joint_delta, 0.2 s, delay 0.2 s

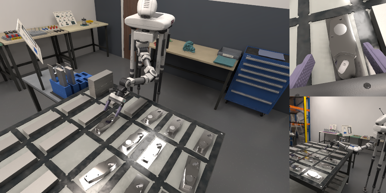R joints -38 72 63 67 124 62 -7, 1024 60 85, 69 -17 -71, -24 -97 0, 91. Torso joints 676. Base. Camera 1751 503 820, -78 -23 -58, -32 94 6

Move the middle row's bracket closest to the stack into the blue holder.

R583539490368487464530500
